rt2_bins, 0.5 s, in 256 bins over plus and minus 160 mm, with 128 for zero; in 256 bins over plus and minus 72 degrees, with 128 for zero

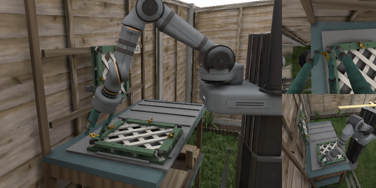R 600 105 112, 44 -27 -86, 28 -87 42, 49. Base. Camera 298 1010 476, 11 -97 -22, -99 -11 -1

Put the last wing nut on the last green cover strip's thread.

0 94 127 129 157 139 112 167 128 128 128
